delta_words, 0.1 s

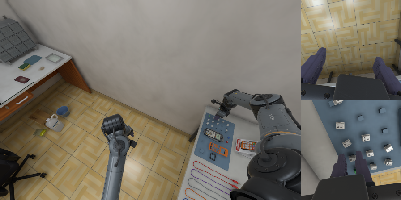R 528 890 463, 0 100 0, -58 0 -82, 20. L -141 655 201, 0 100 0, 74 0 68, 94. Base. Camera 1729, 0 82 58, 100 0 0

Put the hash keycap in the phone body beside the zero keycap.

R left 1 down 8 near 1 cw 1 L right 0 B500500500
